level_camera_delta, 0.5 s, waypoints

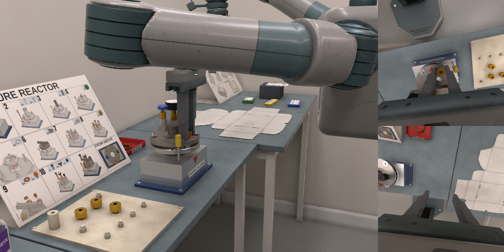R 88 146 1235, 0 100 0, 41 0 91, 70. L -11 273 928, -2 100 3, -46 2 -89, 25. Base. Camera 414, 0 27 96, 100 2 0

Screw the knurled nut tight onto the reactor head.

R500500500 L500500500497646504476 B500500500
